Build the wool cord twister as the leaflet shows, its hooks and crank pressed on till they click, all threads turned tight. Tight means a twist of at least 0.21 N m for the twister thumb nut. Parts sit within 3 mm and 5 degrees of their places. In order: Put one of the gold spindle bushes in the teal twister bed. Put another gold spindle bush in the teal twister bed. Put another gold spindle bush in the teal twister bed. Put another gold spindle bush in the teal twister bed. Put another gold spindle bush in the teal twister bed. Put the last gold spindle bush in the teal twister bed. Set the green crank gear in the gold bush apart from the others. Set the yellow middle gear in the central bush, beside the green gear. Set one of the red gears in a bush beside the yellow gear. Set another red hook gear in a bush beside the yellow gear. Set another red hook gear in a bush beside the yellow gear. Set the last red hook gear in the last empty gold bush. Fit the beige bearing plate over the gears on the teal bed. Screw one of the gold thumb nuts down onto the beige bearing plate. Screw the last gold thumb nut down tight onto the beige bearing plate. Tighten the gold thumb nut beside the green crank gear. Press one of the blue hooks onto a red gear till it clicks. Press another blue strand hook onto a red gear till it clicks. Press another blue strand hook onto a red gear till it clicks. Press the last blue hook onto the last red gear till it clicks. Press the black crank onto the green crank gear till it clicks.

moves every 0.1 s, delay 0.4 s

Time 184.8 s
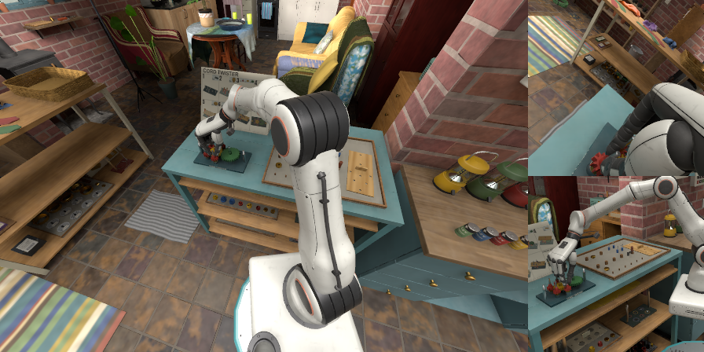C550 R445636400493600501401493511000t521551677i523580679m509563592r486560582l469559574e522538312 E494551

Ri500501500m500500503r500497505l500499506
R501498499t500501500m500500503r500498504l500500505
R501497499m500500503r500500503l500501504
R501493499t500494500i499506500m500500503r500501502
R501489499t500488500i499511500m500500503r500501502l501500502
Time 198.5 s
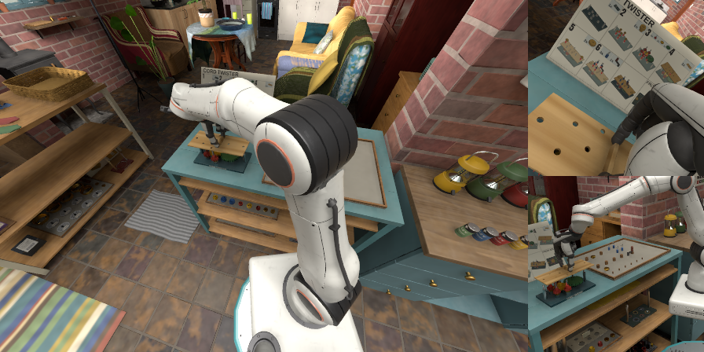C550 R454624409500600505527495596027t520533676i521598678m509564589r485561580l469559572e516533296 E494551

hold
hold
R501499499
R501500499501499501500
R501501499
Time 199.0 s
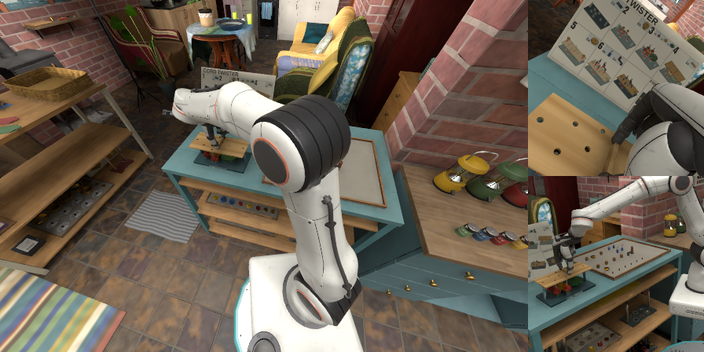C550 R454626409500600506527494596027t520533676i521598678m509564589r485561580l469559572e516533297 E494551

R501500499500499501500
R501500500
R501499499
R501499498
R502499498
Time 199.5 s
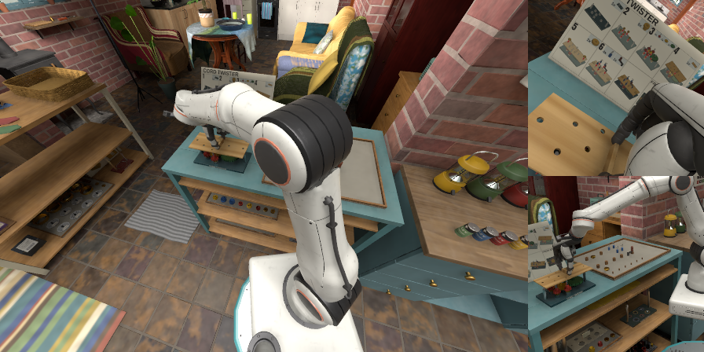C550 R454626409498600506526494596027t520533676i521598678m509564589r485561580l469559572e516533297 E494551

hold
R503499500
hold
R501499500
R500499500
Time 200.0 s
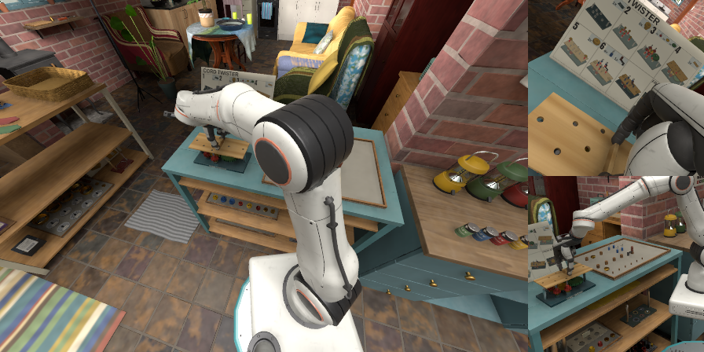C550 R455627409498600506526494596027t520533676i521598678m509564589r485561580l469559572e516533296 E494551

R500499500
R500499499
R500499498
hold
R501499499
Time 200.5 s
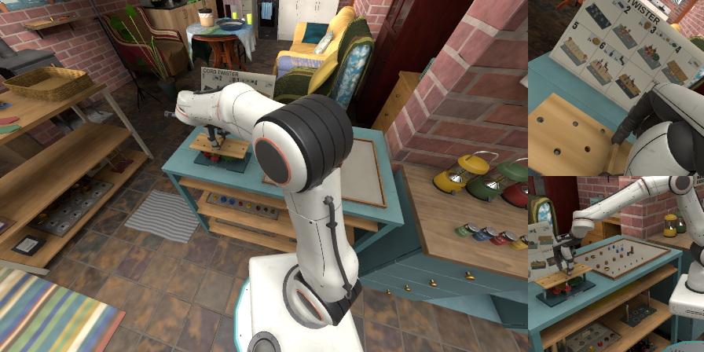C550 R455627409498600506526494596027t520533676i521598678m509564589r485561580l469559572e516533297 E494551

R502500499
R502501499
R501502499
R501503499
R501503499
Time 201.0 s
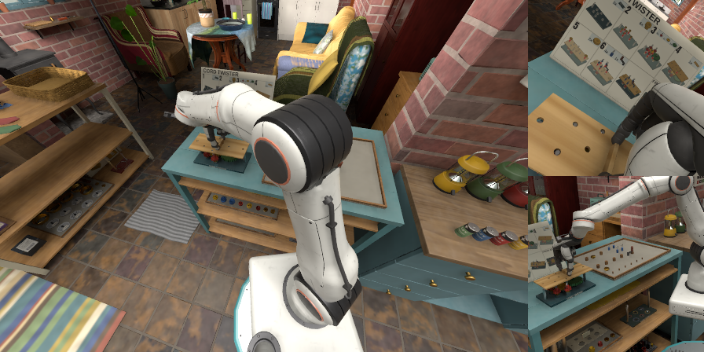C550 R454628409498600506526494596027t520533676i521598678m509564589r485561580l469559572e516533297 E494551

R501502500
R501502499
R501502499
R501501499
R501500499
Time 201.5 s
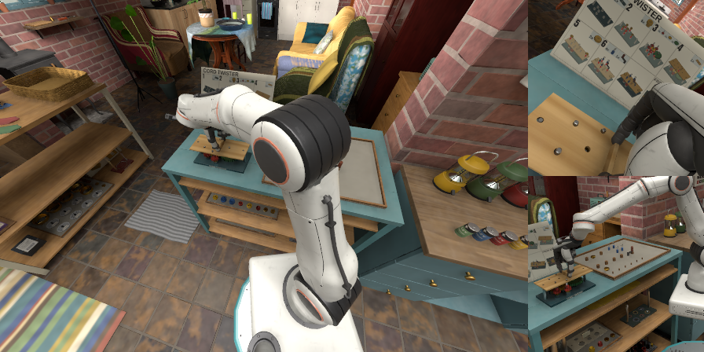C550 R454630409498600506526494597027t520533676i521598678m509564589r485561580l469559572e516533297 E494551

R501500499
R501500499
R502500499
R502501499
R501503499
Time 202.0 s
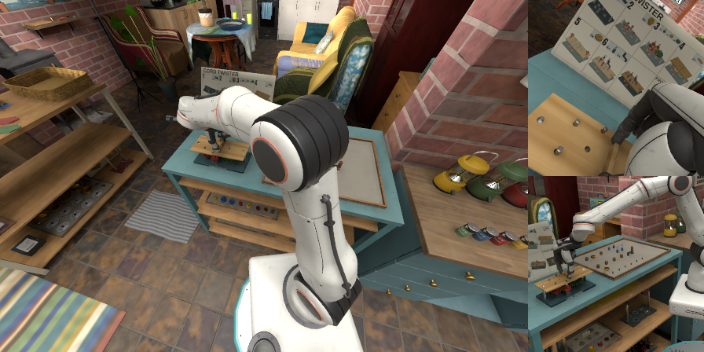C550 R454631409498600506526494596027t520533676i521598678m509564589r485561580l469559572e515533298 E494551

R501504499
R501503499
R501503500
R501503500
R501499499
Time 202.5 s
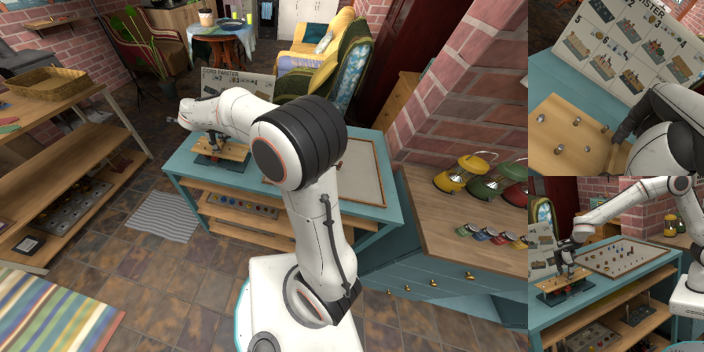C550 R455633409498600506526494596027t520533676i521598678m509564589r485561580l469559572e515534298 E494551

hold
R501499499
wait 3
Rt501513498i502488498
Rt501506499i501494499
Rt500499500i499500500
Ri500501500
Rt500498500i500502500
Rt500498500i500502500
Rt500496500i500504500
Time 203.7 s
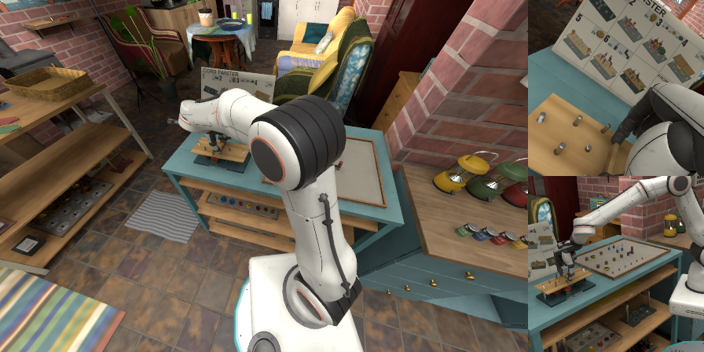C550 R454634409498600506526494596030t520531676i521600678m509564589r485561580l469559572e515534298 E494551

Rt500494500i500506500m500499507r501497504l501498505
Rt501496500m500497510r501495506l500498504
Rm500498511r500499507l501497508
Ri501500499m500500508r500499504l500499505
R501498499i501499500m500501506r500500503l500500505
R501496499r500500503l501500502
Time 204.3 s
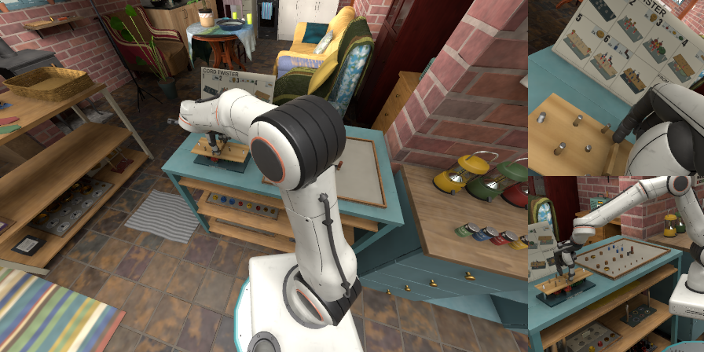C550 R455634409498600506526494596037t520525676i521606678m509562595r486558583l469557576e515534298 E494551

R501491499r500500503l501500502
R501485499t500501500m500500501r500500503l501500502
R501482499r500500503l500500502
R501481499i499498500r500500503l500499502
R502479499t500505501i499494500
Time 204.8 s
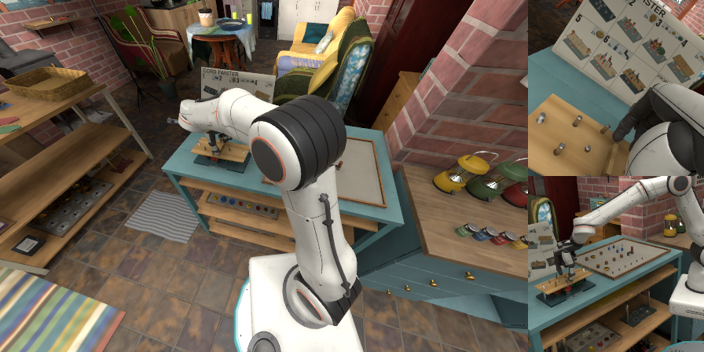C550 R455632409498600506526494596038t521525676i522606678m509562605r486558590l470556582e515533298 E494551

R504476499500499500500t500505500
R514480497500496500500t500505500i500494500l501500500
R525488494500491500500t500505500
R536495492499487500500t500502500i500496499
R542498491499484499500t500499500i500499500
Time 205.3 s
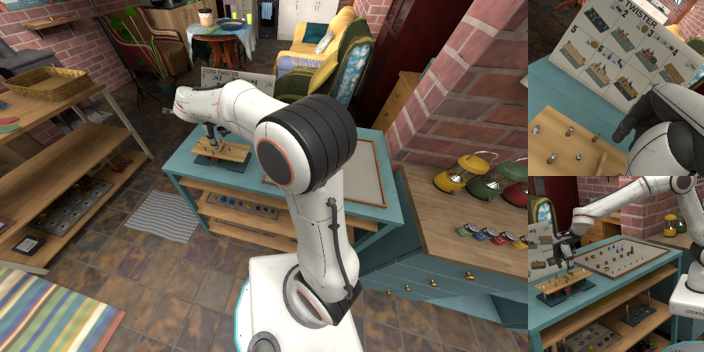C550 R455621409498600506525494597031t521529677i521602678m509562605r486557593l469555585e518532295 E494551

R543499490499482500500t500502500
R542499490499482500500
R539498491499483500500
R534499492499484499500
R531499493499486499500
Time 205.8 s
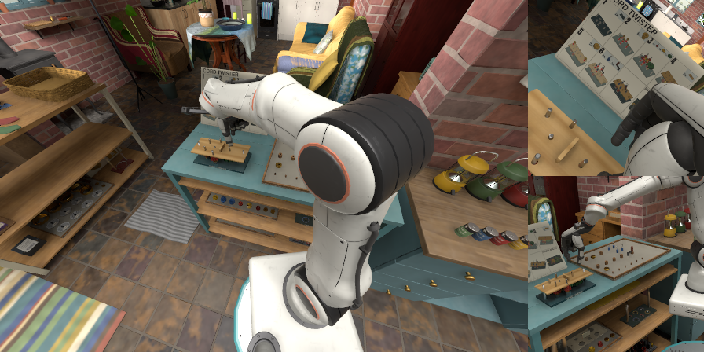C550 R476619404498600504495496600026t521533677i521599678m509562605r486557593l470556585e531526284 E494551

R530500493499486500500
R530499494499486500500
R530500494499486499500
R530500493499485499500
R530501493499485499500
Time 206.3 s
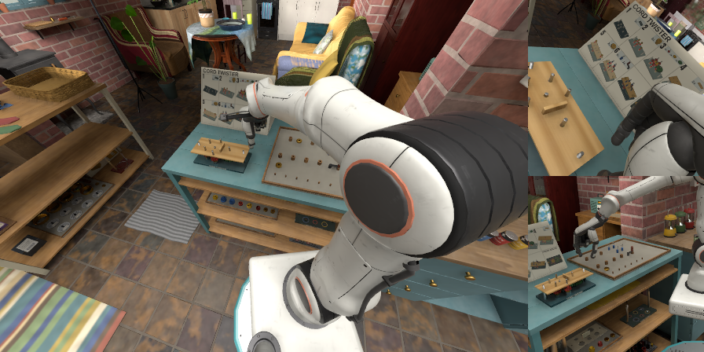C550 R493618401497600503467497594024t521535677i521599679m509562605r486557593l470556585e538525275 E494551

R534505493499484499500
R535511492499482499500
R532519493499483499500
R527527494499484499500
R519535495499484499500
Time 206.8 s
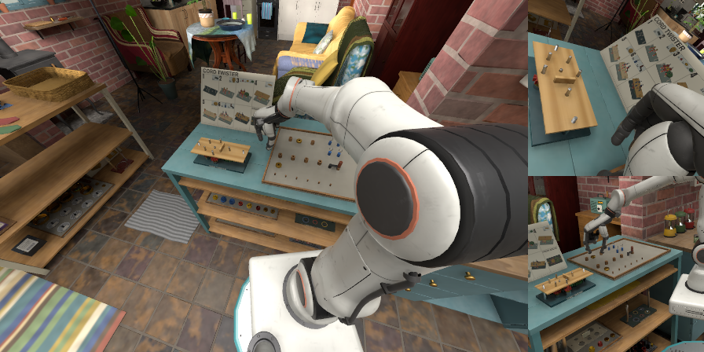C550 R511620397498600502441497580024t521535677i521599679m509562605r486557593l470556585e540525274 E494551

R512537497499486499500
R507533498499492499500
R502523499
R500511499
R500503499500500500500
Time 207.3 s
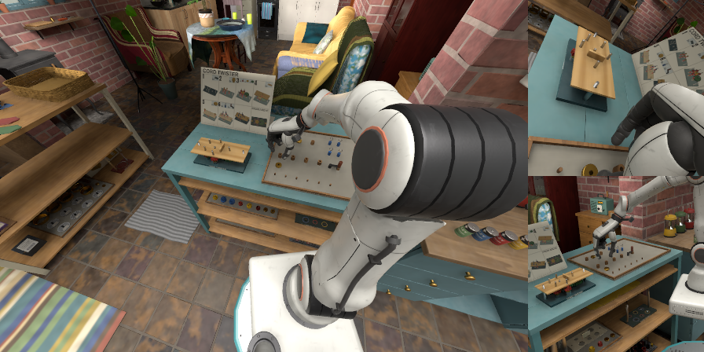C550 R521635395499600501421498561024t521535677i521599679m509562605r486557593l470556585e542526285 E494551

R501499499
hold
R501501499i500498500
R501508499t500504499i500494499m500500499r500500499l500500499
R501515500t500502500i500497500m499500500r500500501l500499500
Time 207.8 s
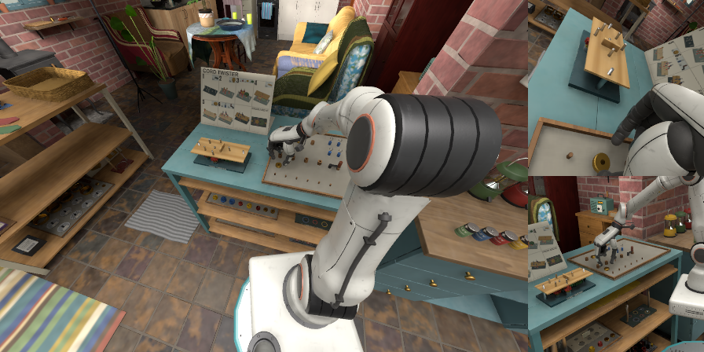C550 R522641395499600501420499560024t521535677i521599679m509562605r486557593l470556585e542527289 E494551

R501517500l500500501
R500514499i500501500m500500501l500500501
R500507499
R500502499
hold
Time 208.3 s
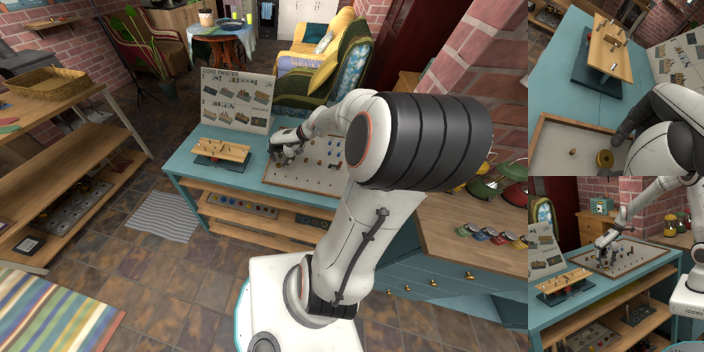C550 R522648395499600500420499560021t521537677i522596679m509562605r486557594l470555585e543528292 E494551

Rt500504500i500497500
Rt500505500i500495500
Rt500505500
Rt500505500i500495500
Rt500504500i500495500
Rt500501500i500499500
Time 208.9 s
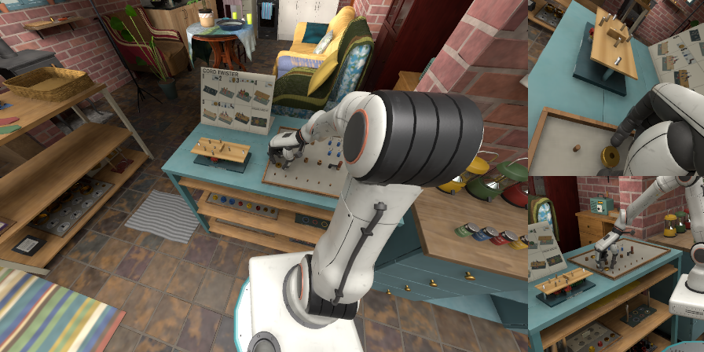C550 R522649395499600501420499560018t522539677i522595678m509561605r486557594l470555585e543528293 E494551

Rt500503499i500496499m500500499r500500499l501500499
Rt500507498i501492498m500500496r500500496l501500496
Ri501492498m500499495
Rt500508498i501491498m500500495r500500496l501501496
Rm500500495r500500496l501501496
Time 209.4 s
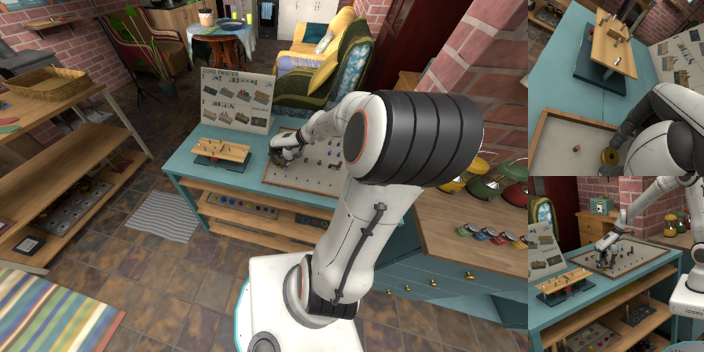C550 R522649395499600501420499560013t522543677i522591679m509562605r486557594l470555585e543528293 E494551

Rm500500495r499500496
Rm500500496r499500496l500501497
Rm500500496r500501496l500501497
Rm500500496r500501496l500501497
R500499499m500500496r500501496l500501497
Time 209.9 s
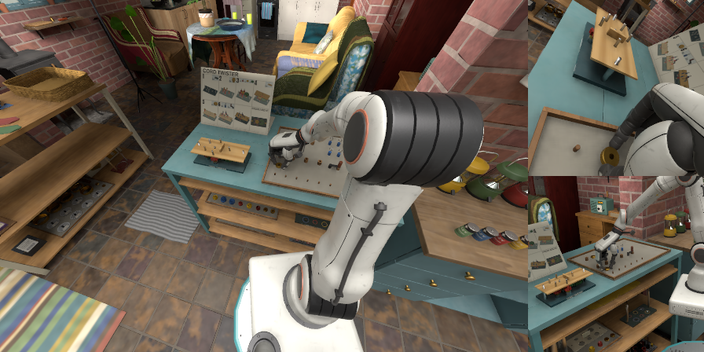C550 R522649395499600501420499560011t522543677i522590678m509562598r486557588l471556579e543528293 E494551

Rm500501496l500501497
Rr499501497
Rm500502498r499502498l500501498
hold
hold
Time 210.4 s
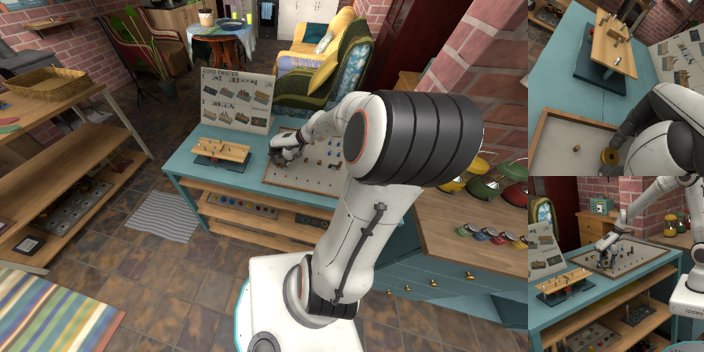C550 R522649395499600501420499560011t522543677i522590678m510562591r486558582l469558574e543528293 E494551

R500493499r500502499
R500483499
R498471500500499500500
R496463500500497500500
R493463500500496500500
R489466502500495500500
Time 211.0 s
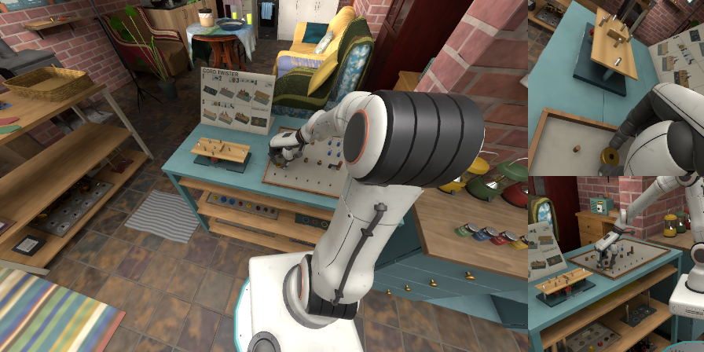C550 R522647395499600501420499560012t522543677i522590678m510564589r486560579l469559572e543528291 E494551

R485472503499495500500
R481476504499496500500
R476481506500495500500
R472486506500495500500
R468491507500495501500
